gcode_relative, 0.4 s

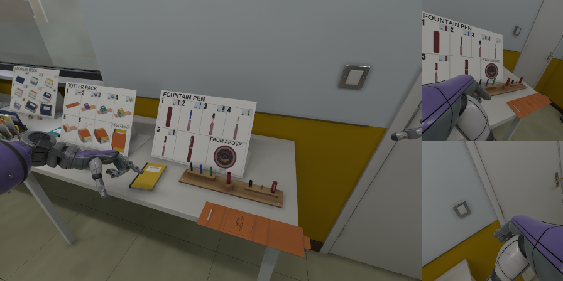R 597 -255 341, 58 58 -57, 71 -71 0, 96, tips 15 -12 123, 21 105 124, 4 106 126, -13 107 122. L 438 386 143, -20 -74 -64, -96 27 -2, 69, tips 15 12 123, 16 -101 125, 7 -44 74, -10 -41 66. Base. Head 19 33. Camera 144 27 530, 80 27 -54, 32 -95 0

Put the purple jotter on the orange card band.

T2 G91 G1 X0.0 Y0.0 Z0.0 A0.0 B0.0 C0.0 S70.0
M100 (base) 48.9 33.8 2.7
